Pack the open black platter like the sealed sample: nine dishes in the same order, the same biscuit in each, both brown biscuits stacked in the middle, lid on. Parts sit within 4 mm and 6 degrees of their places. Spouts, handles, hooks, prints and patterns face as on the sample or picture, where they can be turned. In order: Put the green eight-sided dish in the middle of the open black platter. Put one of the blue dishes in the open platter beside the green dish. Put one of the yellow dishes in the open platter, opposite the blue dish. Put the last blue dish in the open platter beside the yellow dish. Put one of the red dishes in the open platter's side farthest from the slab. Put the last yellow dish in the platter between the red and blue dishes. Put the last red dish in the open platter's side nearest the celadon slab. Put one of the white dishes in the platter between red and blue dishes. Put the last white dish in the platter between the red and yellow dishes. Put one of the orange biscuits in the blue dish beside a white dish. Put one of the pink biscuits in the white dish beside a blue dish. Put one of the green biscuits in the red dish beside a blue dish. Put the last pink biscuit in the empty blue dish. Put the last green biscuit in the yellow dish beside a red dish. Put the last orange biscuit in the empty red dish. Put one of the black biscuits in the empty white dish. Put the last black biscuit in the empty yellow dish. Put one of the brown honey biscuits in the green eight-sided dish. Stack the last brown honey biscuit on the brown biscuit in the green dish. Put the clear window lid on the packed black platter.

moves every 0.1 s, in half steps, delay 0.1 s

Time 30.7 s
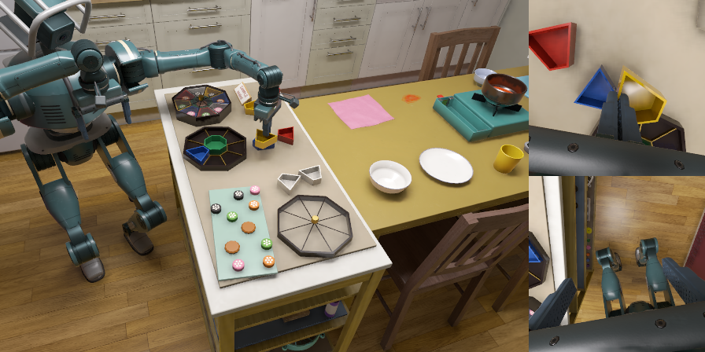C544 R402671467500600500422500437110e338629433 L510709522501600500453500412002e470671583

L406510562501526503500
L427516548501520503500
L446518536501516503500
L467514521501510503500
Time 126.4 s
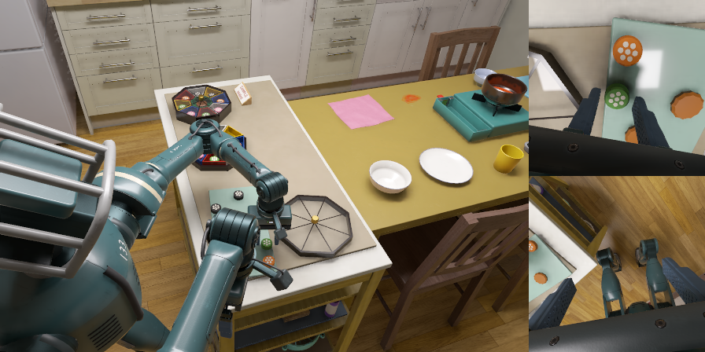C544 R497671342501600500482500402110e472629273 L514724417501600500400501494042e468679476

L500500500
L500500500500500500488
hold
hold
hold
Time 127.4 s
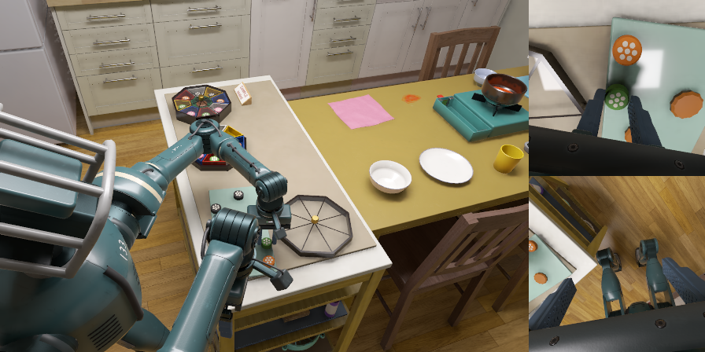C544 R497671342501600500482500402110e472629273 L514722417501600500400501494031e468679476

L500454500
L496456507499500502500
L489468517
L472482546501500503500
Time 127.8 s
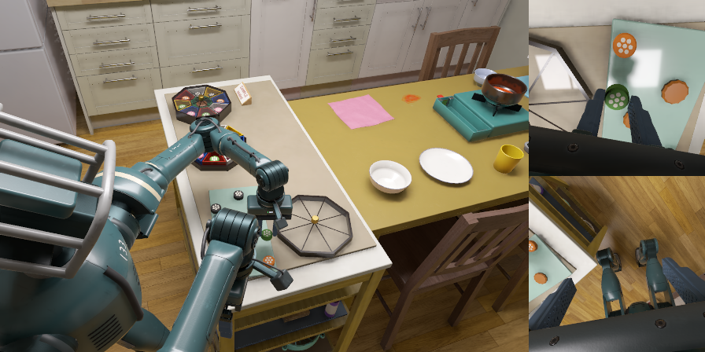C544 R497671342501600500482500402110e472629273 L513712419500600500400500494031e468677476

L456494574500500504500
L441498600499500506500
L433500612499500506500
L428498616501500507500e363462523
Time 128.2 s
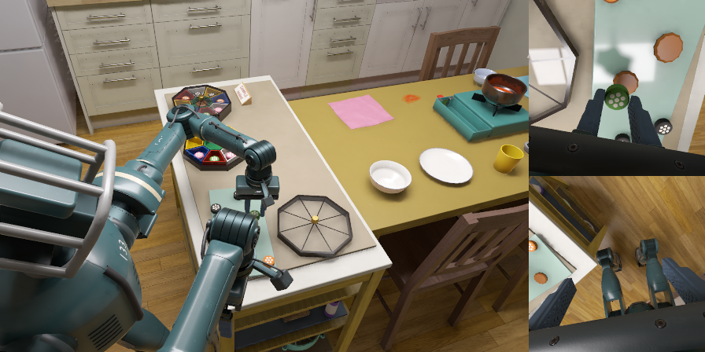C544 R498671342501600500482500402110e472629273 L503712435497600500400497494031e453672482

L428498616501502507500e374468506
L428500616500502509500
L428500616500500509500
L430500617501500507500
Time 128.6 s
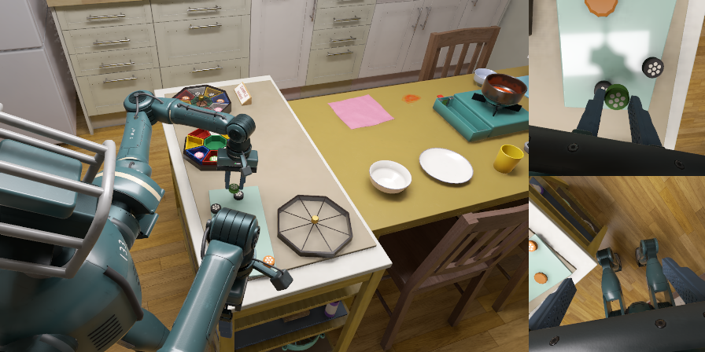C544 R497671342501600500482500402110e472629273 L486712464490600499401490494031e419662483

L430500617501500507500
L427502618503500508500
L427506618503502508500e449494481
L429508614503502508500
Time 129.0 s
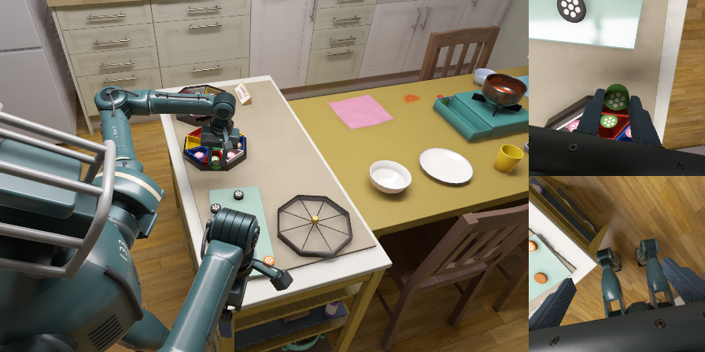C544 R497671342501600500482500402110e472629273 L472712486486599499401486494031e406659480

L433508612501500507500
L438508601501500507500
L448510586501502507500
L460508565502502505500
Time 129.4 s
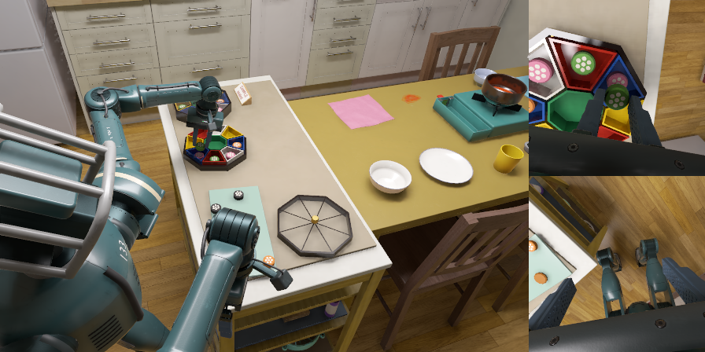C544 R497671342501600500482500402110e472629273 L458714508481598499402481495031e400658477

L473506549
L485504530501500503500
L493502514
L497500505
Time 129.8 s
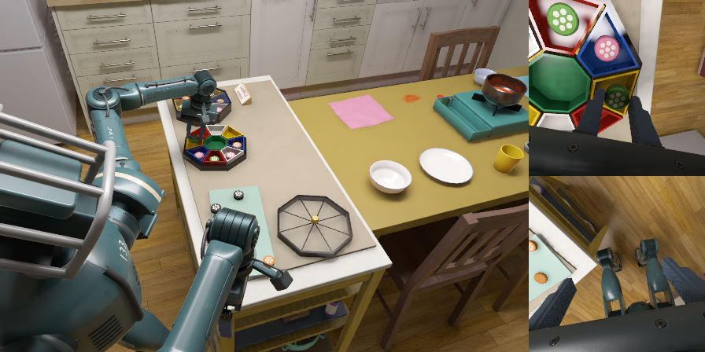C544 R497671342501600500482500402110e472629273 L452715518479598499402479495031e401658477

hold
hold
hold
L500506500
L497510501
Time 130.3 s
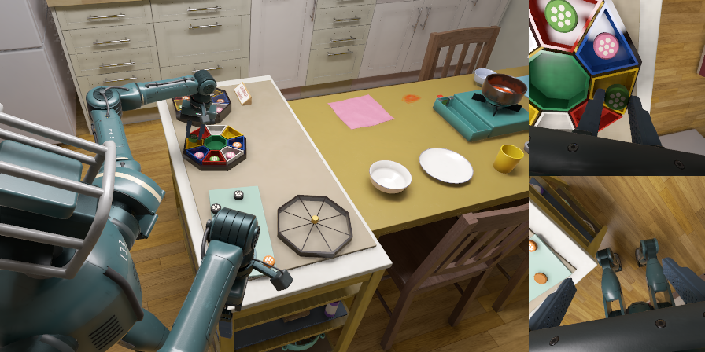C544 R497671342501600500482500402110e472629273 L452715518479598499402479495031e401658477

L500516500
L500520500
L500520500
L500518500
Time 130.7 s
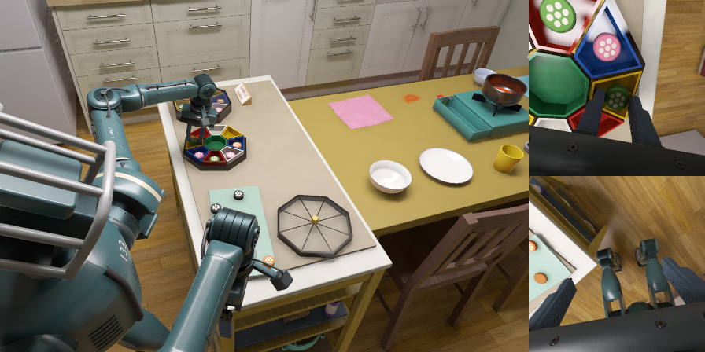C544 R497671342501600500482500402110e472629273 L452719518479598499402479495031e401658477

L500512500
L500506500
L500502500
L500502500500500500503
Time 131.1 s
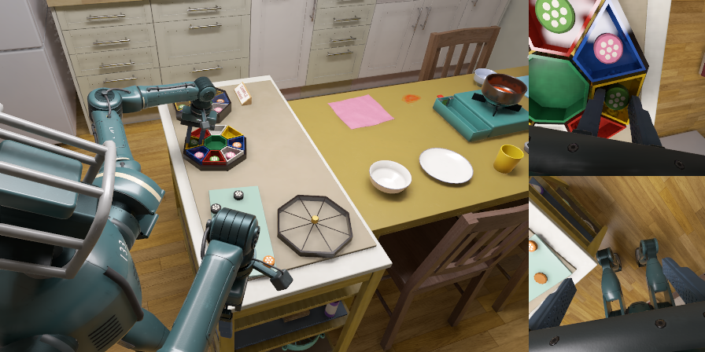C544 R497671342501600500482500402110e472629273 L452721518479598499402479495031e401659477

hold
hold
hold
hold
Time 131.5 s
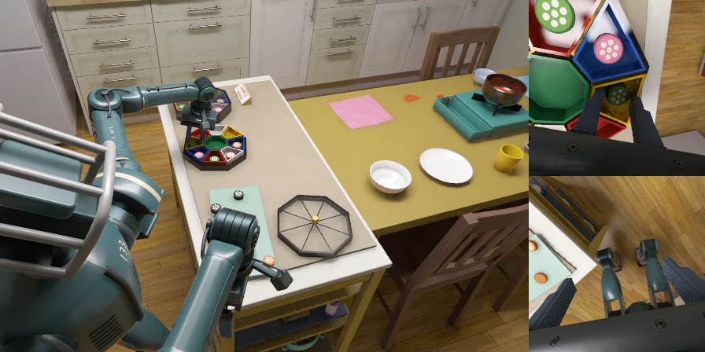C544 R497671342501600500482500402110e472629273 L452722518479598499402479495034e401659477

hold
L500490500
L500478500
L500468500
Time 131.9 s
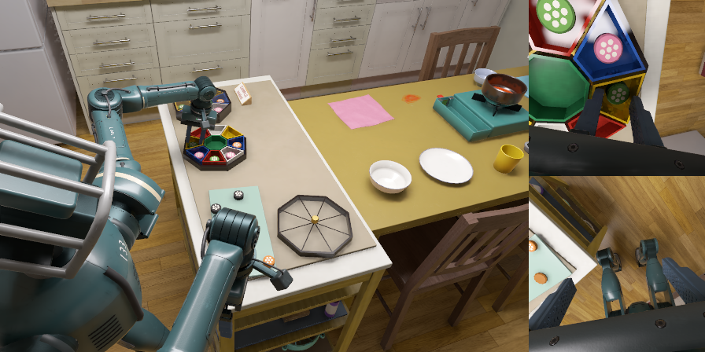C544 R497671342501600500482500402110e472629273 L452719518479598499402479495034e401659477

L501464498
L504470491e498500499
L510482480501496498508
L528492454502490496500
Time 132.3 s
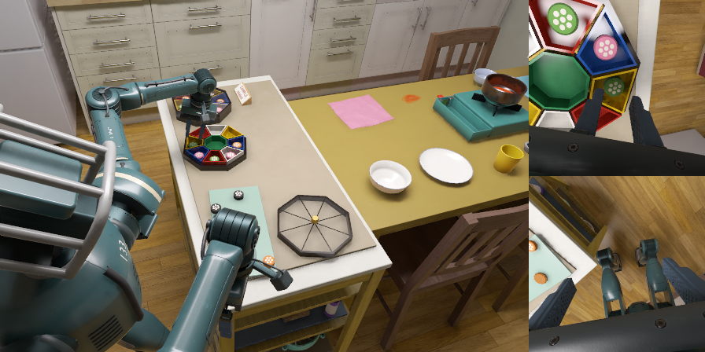C544 R497671342501600500482500402110e472629273 L452713517479598499402479495034e401658477

L545496424502484496500
L558500397504480496500
L565502385505476494500
L568502378504476493500
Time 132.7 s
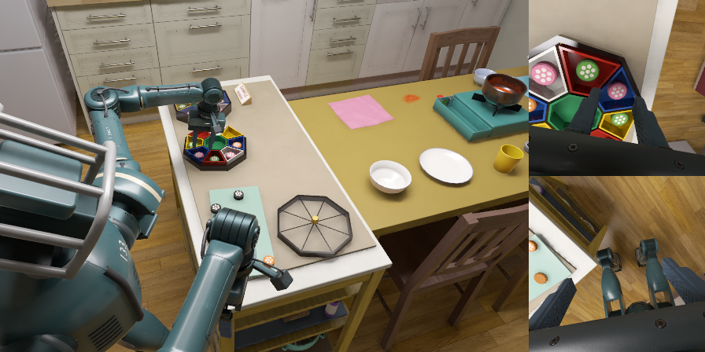C544 R497671342501600500482500402110e472629273 L462713499482598500403482482042e400658477

L569502376502476492500
L569502376502474492500e550514521
L569502376501474494500e566518524
L569502376501474494500e584522524
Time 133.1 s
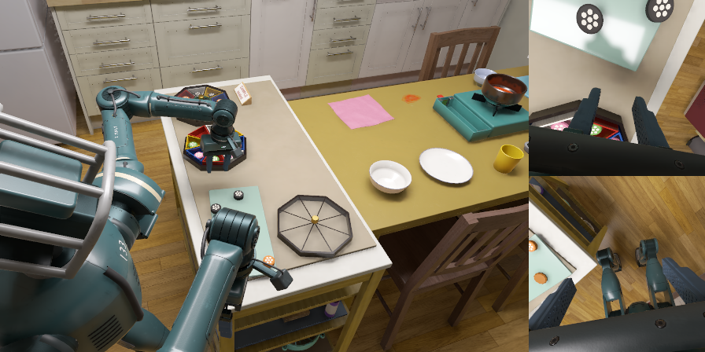C544 R497671342501600500482500402110e472629273 L479713469488599500408489461042e412660481

L568504378501474494500
L568506378501476494500
L570512374501476494500
L570514374501474494500
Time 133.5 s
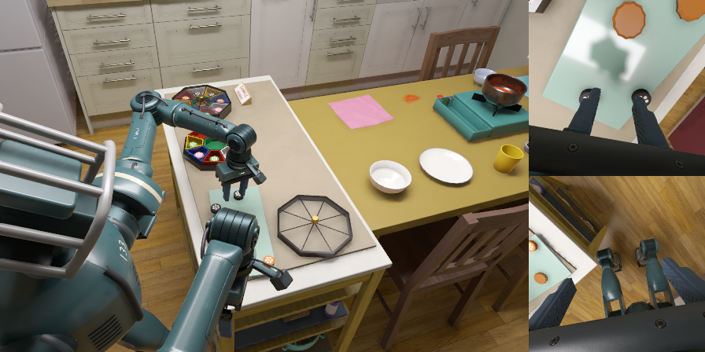C544 R497671342501600500482500402110e472629273 L492714446491600500415493447042e429664485

L567514377501474494500
L566516379501474494500
L566516383501474494500
L558512395501478494500e615536437
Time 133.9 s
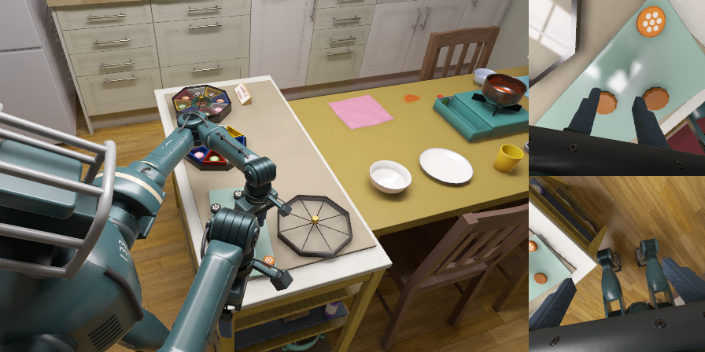C544 R497671342501600500482500402110e472629273 L508717417496600500428498430042e467679476

L547510412501482494500
L531506442500488496500
L519504467499492497500
L509502487
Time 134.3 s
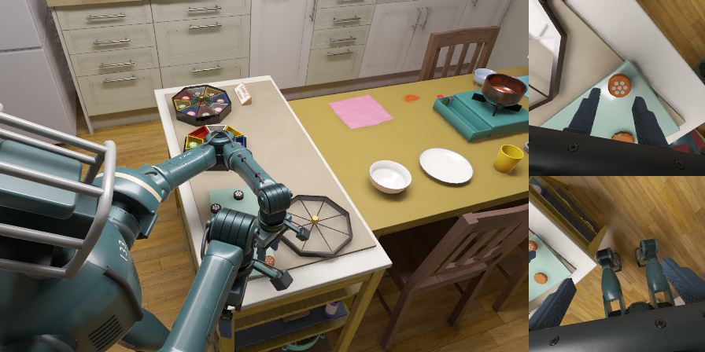C544 R497671342501600500482500402110e472629273 L515719404499600501435500424042e480682468

L503500495
hold
hold
hold
L499506502498500499500
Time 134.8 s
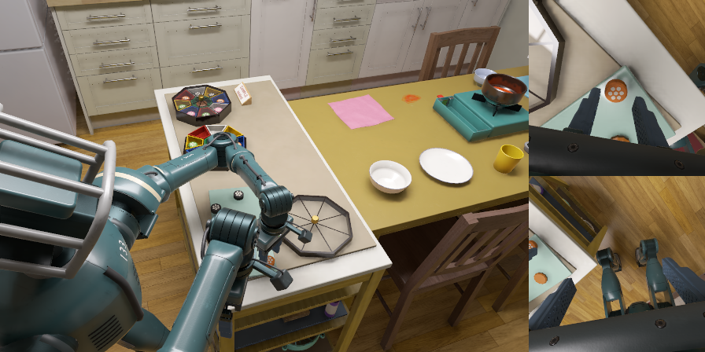C544 R497671342501600500482500402110e472629273 L516719402500600501436500423042e482683466

L499514502
L499518502
L499518502
L500516500
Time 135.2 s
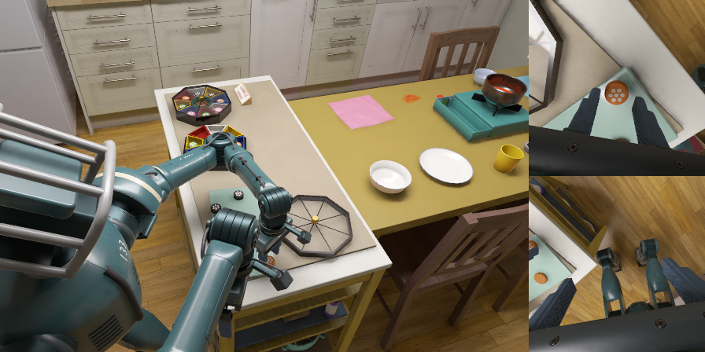C544 R497671342501600500482500402110e472629273 L516722403500600500436500423042e480684467

L500512500
L500508500
hold
hold
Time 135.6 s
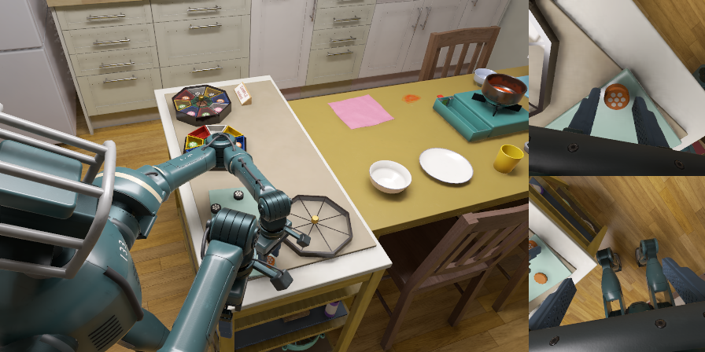C544 R497671342501600500482500402110e472629273 L516724403500600500436500423042e480684467

L500498500498500499488
hold
L500500500
hold
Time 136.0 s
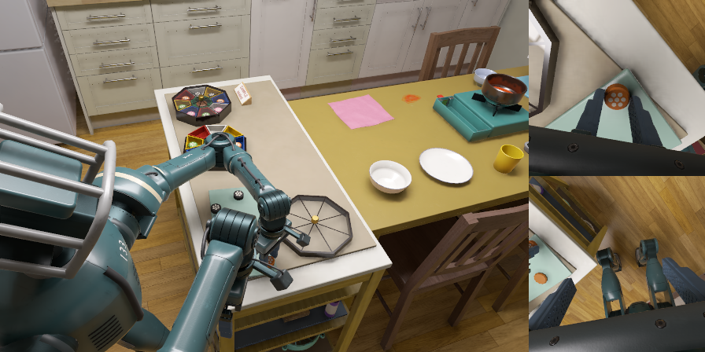C544 R497671342501600500482500402110e472629273 L516724403500600499436500423031e480684468

hold
hold
L500490500
L500476500
L500460500
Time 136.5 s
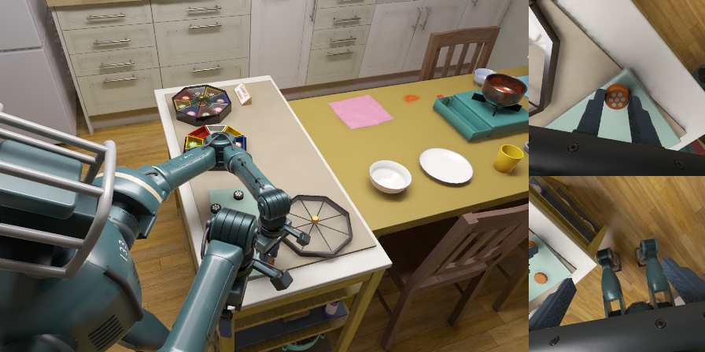C544 R497671342501600500482500402110e472629273 L516721403500600499436500423030e480683467

L502454501
L499458506502498501500
L491468518502494501500
L479482546502484501500
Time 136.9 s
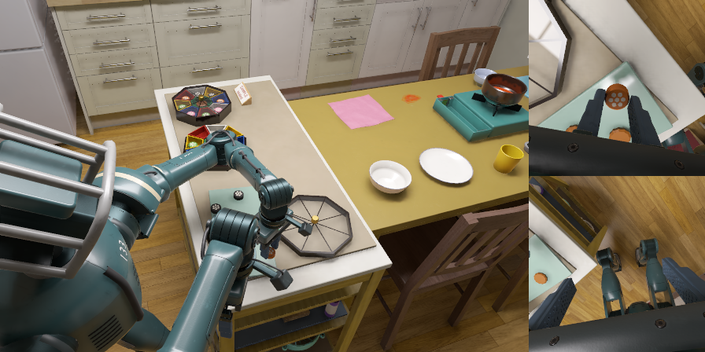C544 R497671342501600500482500402110e472629273 L516713404500600500437500422030e481681467

L466494577504474502500
L454500600503466504500
L448500613503462504500
L447500619505460503500
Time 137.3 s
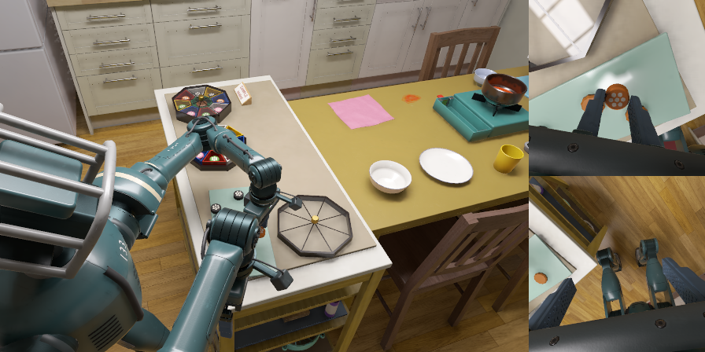C544 R497671342501600500482500402110e472629273 L506712424498600502457501409030e460675480

L446498621507460504500
L444498620505460503500
L444498620505458503500e376456507
L444498620507458504500e387466497
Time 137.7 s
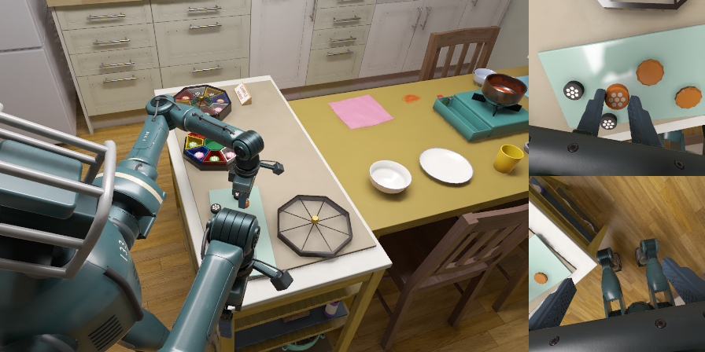C544 R497671342501600500482500402110e472629273 L495712447496600504483503402030e439667485

L447500619508460502500e403476489
L446500621508460502500
L444500620508460502500
L444502620508460502500
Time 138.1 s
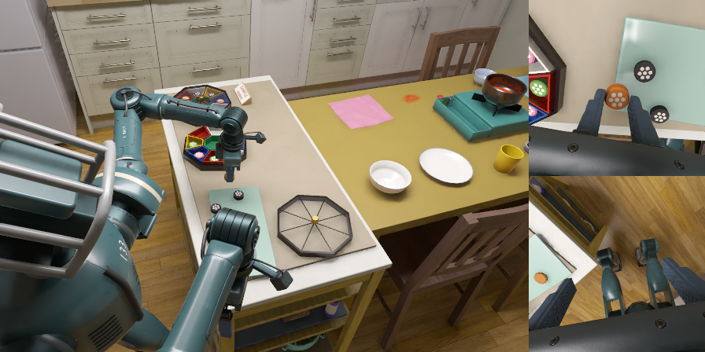C544 R497671342501600500482500402110e472629273 L484712472493599507514508401030e416660482

L445504618508460502500
L444506620509460500500
L448508617509460500500e474496489
L448508617511460501500e485502495
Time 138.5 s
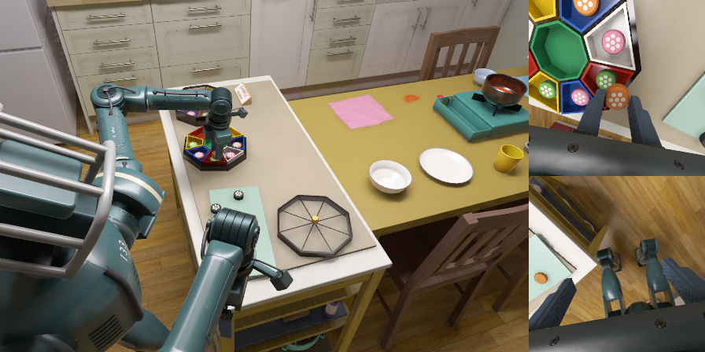C544 R497671342501600500482500402110e472629273 L472713498490599509542513410030e405656478

L448508613511462501500
L455506598509468500500
L461506586507472499500
L471506566507478499500
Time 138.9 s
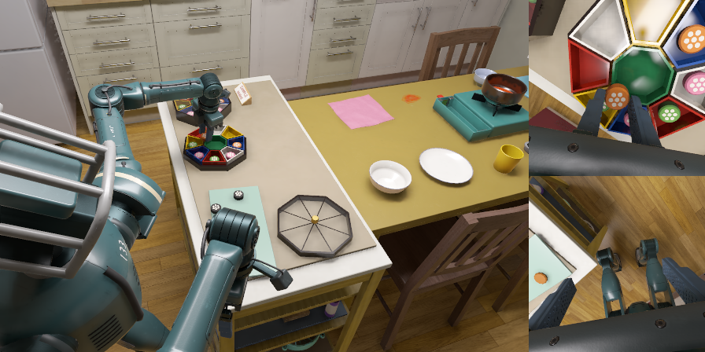C544 R497671342501600500482500402110e472629273 L461715521486598512565518426030e403656478

L479504550506484501500
L490502529504490500500
L495502515
L497500505500498500500
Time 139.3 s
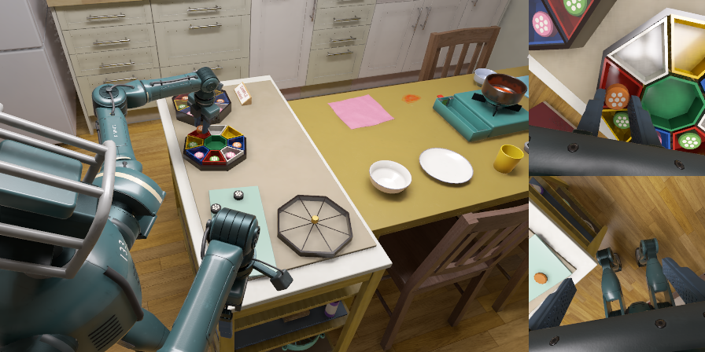C544 R497671342501600500482500402110e472629273 L457716530485598513573520434030e405657478

hold
hold
hold
L500506500
L499512502
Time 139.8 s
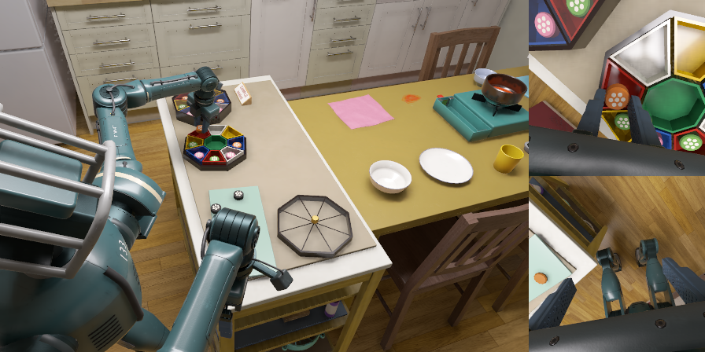C544 R497671342501600500482500402110e472629273 L456716531485598513573520435030e405657478

L499516502
L499520502
L500520500
L503516499
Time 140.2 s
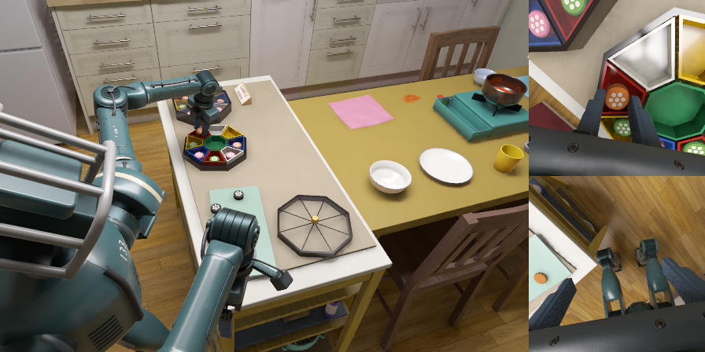C544 R497671342501600500482500402110e472629273 L456720531485598513573520434030e405658479

L501510498
L500506500
hold
L500502500502500501503
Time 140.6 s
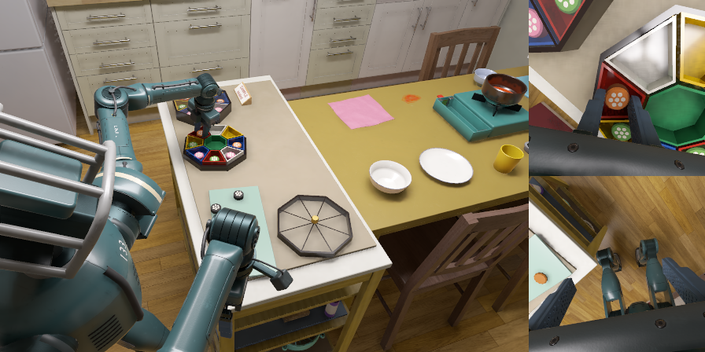C544 R497671342501600500482500402110e472629273 L456722531485598513573520434030e405658479

L500500500
L500500500500500500500
hold
L500500500
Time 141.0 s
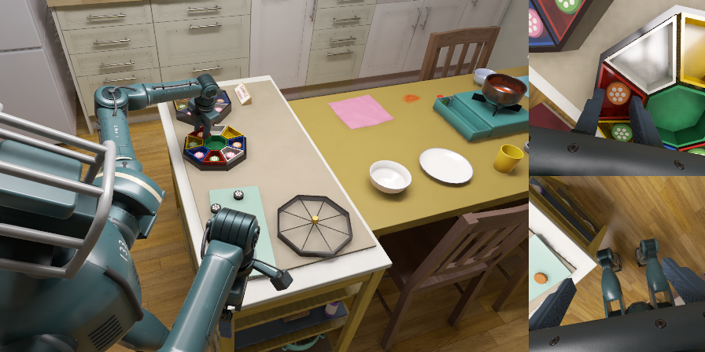C544 R497671342501600500482500402110e472629273 L456722531485598513573520435033e405658479

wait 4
L500490500
L500480500
L500468500
L501464498
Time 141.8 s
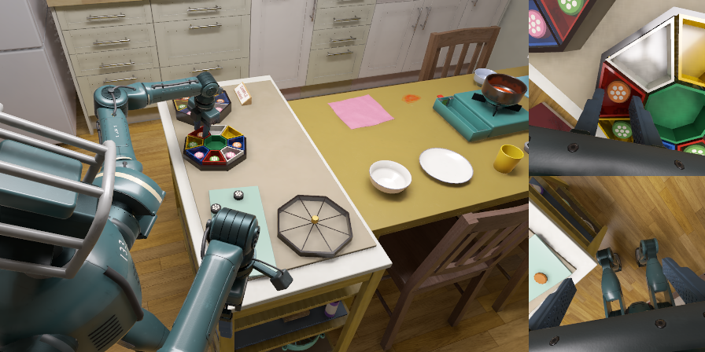C544 R497671342501600500482500402110e472629273 L456720531485598514573520435033e405657479

L504470493
L509482482498502499509
L522492457496508498500
L538498429495512497500
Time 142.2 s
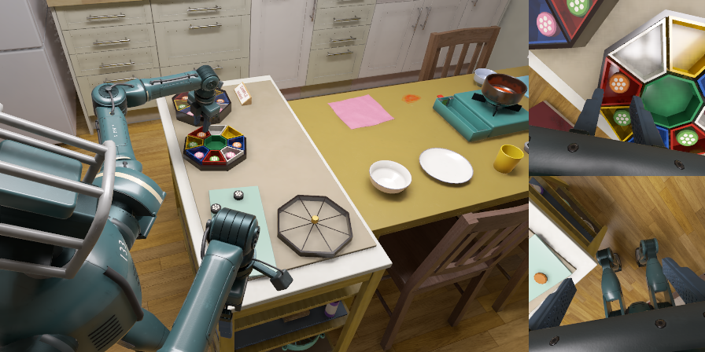C544 R497671342501600500482500402110e472629273 L457713529485598513573520434039e405656478

L551500407493514496500e492508498
L558502395491516496500
L558502388489518495500
L560502385490518493500
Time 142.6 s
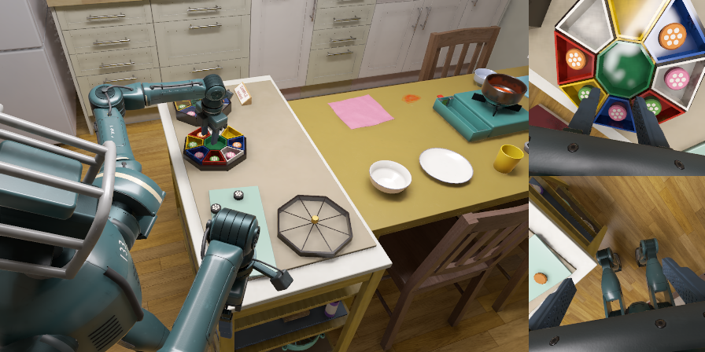C544 R497671342501600500482500402110e472629273 L467713511489599510566515426042e403657478

L561506387492516494500
L561510387492518494500
L561514387490518493500
L557516392490516493500e547522517
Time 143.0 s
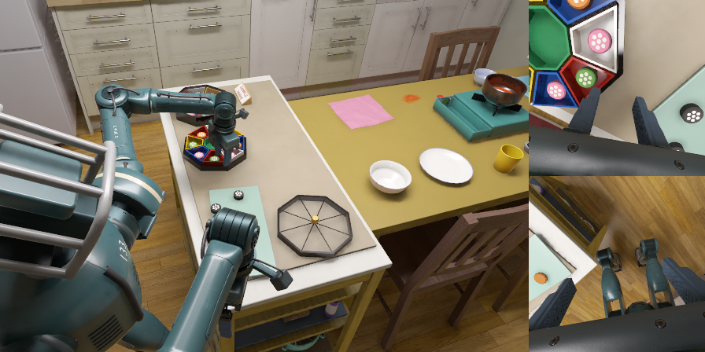C544 R497671342501600500482500402110e472629273 L481714484495600505554507416042e410658481

L550518404492514494500
L540518424496512496500
L528512449497508496500
L516508468496506498500
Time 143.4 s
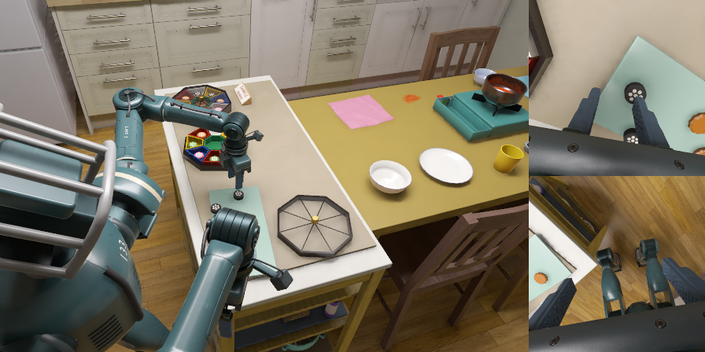C544 R497671342501600500482500402110e472629273 L491718466499600502547502412042e418662483

L507504486
hold
hold
hold
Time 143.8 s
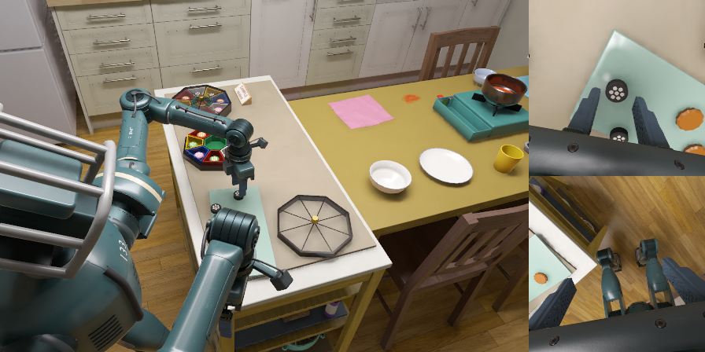C544 R497671342501600500482500402110e472629273 L493719462500600500544500410042e421662484

hold
L500506500
L498514499
L498518499499500497500
L497520501
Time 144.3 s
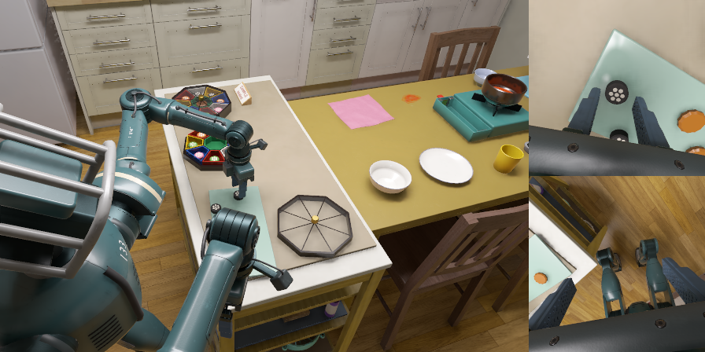C544 R497671342501600500482500402110e472629273 L493721462500600500544500410042e421662484

L500516500
L500512500
L500506500
L500502500
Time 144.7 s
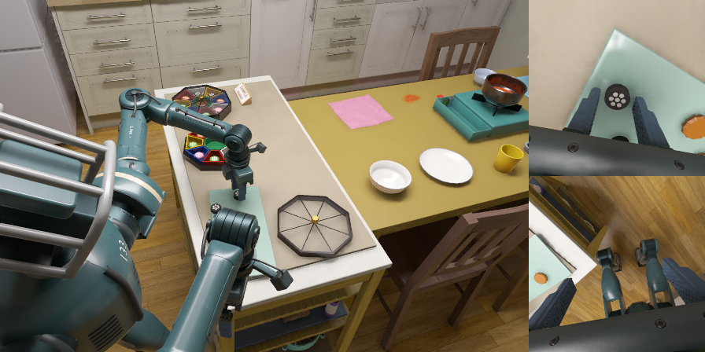C544 R497671342501600500482500402110e472629273 L493724462501600500544499410042e420662483

L500500500500500500488
hold
hold
hold
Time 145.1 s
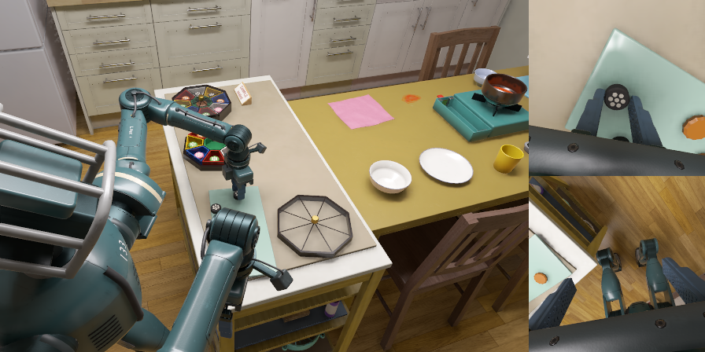C544 R497671342501600500482500402110e472629273 L493724462501600500544499410031e420662483

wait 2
L500488500
L500474500
L500462500
L500454500
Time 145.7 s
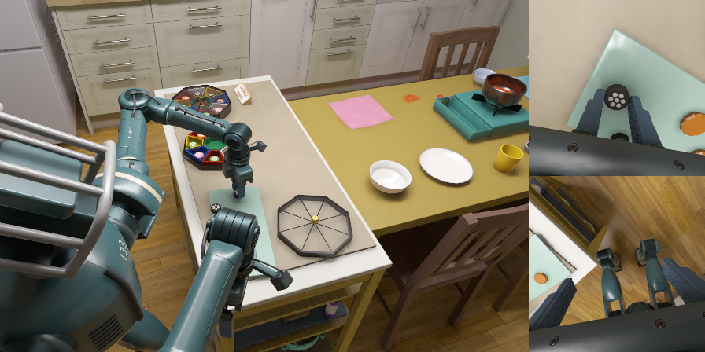C544 R497671342501600500482500402110e472629273 L493721462501600500544499410031e420662483

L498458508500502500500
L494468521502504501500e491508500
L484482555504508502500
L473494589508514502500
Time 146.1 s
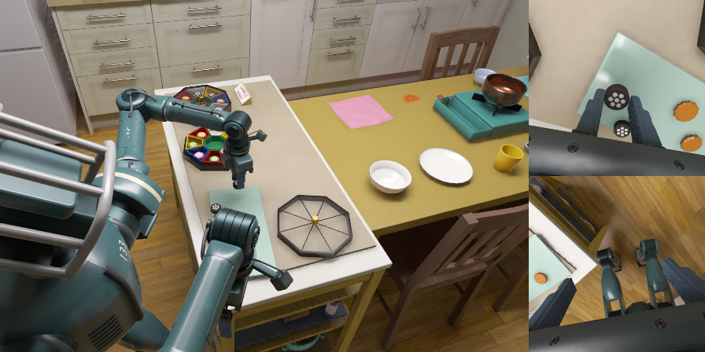C544 R497671342501600500482500402110e472629273 L492712465501600500542500409031e417662483

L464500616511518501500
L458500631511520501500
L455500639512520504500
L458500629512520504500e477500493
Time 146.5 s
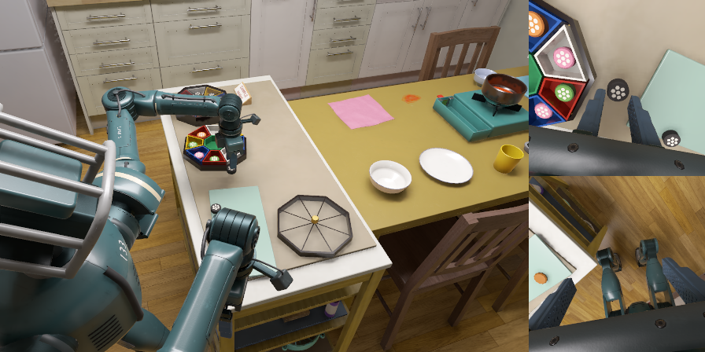C544 R497671342501600500482500402110e472629273 L485712487501600506532506405030e410660481

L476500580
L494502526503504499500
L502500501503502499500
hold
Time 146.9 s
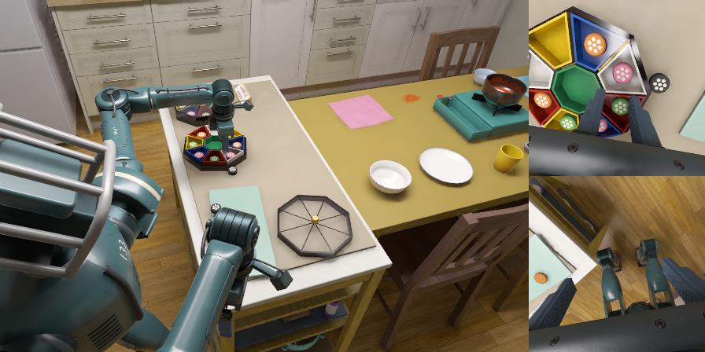C544 R497671342501600500482500402110e472629273 L479712505500599511523510403030e406660480

hold
L501500498500504500512
L503500495499510502500
L507500486496526503500
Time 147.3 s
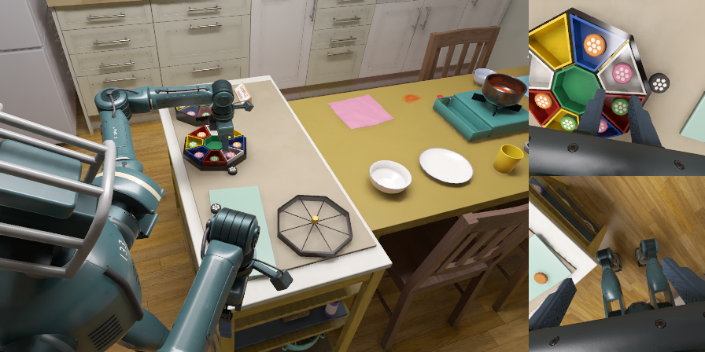C544 R497671342501600500482500402110e472629273 L479712505500599511520511403037e406660480

L513500478494542504500
L517500471493554505500
L519502467493562505500
L517510466493566505500
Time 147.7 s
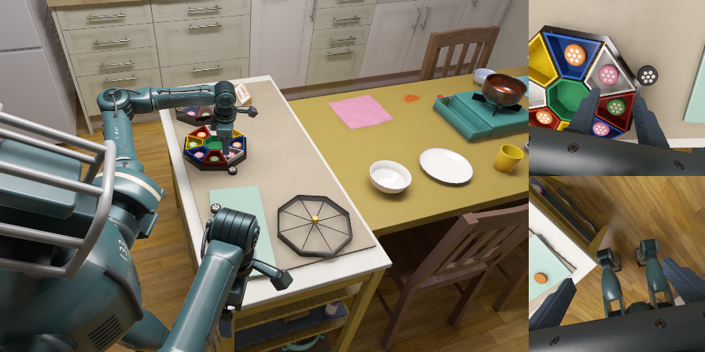C544 R497671342501600500482500402110e472629273 L482712499500600507487507401042e409660481

L517516466492564503500
L514524471492556503500e511514505
L512530477495546502500
L508526484497532501500
